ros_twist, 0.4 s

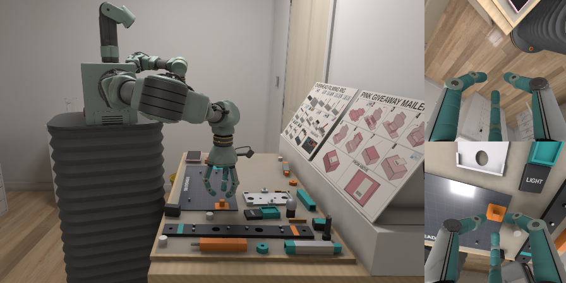R 332 -393 71, 0 0 -100, -53 -85 0, 36, tips 0 -26 147, 23 13 146, -22 13 146. L 356 356 202, 0 0 -100, -54 -84 0, 36, tips 0 26 146, 22 -13 146, -23 -13 146. Base. Camera 36 -1206 455, 30 92 -25, 95 -30 1

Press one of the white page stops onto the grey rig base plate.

right_twist: {linear: {x: 0.000, y: 0.000, z: 0.000}, angular: {x: 0.00, y: 0.00, z: 0.00}}
right_gripper: {position: 0.036}
right_thumb: {thumb_x: 0.000, thumb_y: 0.000, thumb_z: 0.000}
right_index: {index_x: 0.000, index_y: 0.000, index_z: 0.000}
right_middle: {middle_x: 0.000, middle_y: 0.000, middle_z: 0.000}
left_twist: {linear: {x: 0.000, y: 0.000, z: 0.000}, angular: {x: 0.00, y: 0.00, z: 0.00}}
left_gripper: {position: 0.036}
left_thumb: {thumb_x: 0.000, thumb_y: 0.000, thumb_z: 0.000}
left_index: {index_x: 0.000, index_y: 0.000, index_z: 0.000}
left_middle: {middle_x: 0.000, middle_y: 0.000, middle_z: 0.000}
cmd_vel: {linear: {x: 0.000, y: 0.000}, angular: {z: -0.012}}
